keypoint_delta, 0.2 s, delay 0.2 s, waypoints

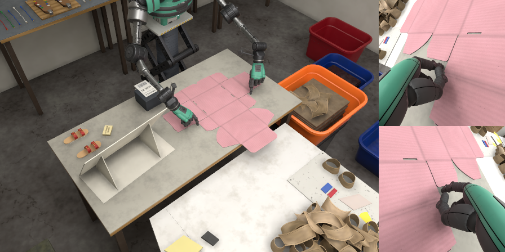R -14 1329 1153, -6 100 1, 97 6 -22, 0, tips 33 78 95, 29 112 121, 5 40 64, -10 37 59, -22 38 54. L 370 1327 1446, 1 100 6, 6 -6 100, 0, tips 33 -78 95, 28 -107 124, 5 -40 64, -10 -38 58, -22 -38 54. Base. Camera 1341, 1 76 65, 100 -1 0

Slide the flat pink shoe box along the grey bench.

R503502508498500501498500501t500500500i499498501m500500500r500500500l500500500 L496503504501500503501500503t500500500i501496496m500500500r500500500l500500500 B500500500
